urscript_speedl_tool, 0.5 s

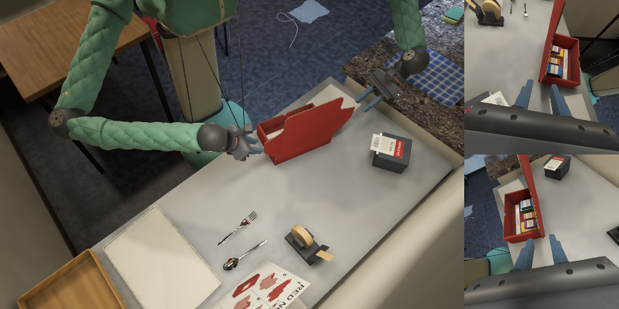R 32 940 584, 65 70 28, 40 0 -92, 31. L 419 943 750, -65 71 -27, -39 0 92, 35. Base. Camera 1151, -5 86 51, 100 5 0

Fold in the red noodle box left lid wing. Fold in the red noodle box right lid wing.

speedl(in_tool([0.000, -0.001, 0.051, 0.00, 0.00, 0.00]), a=5) # right
rq_move(174) # right
speedl(in_tool([0.001, 0.004, 0.050, 0.01, 0.00, -0.01]), a=5) # left
rq_move(175) # left
set_base([0.000, 0.000, 0.000])
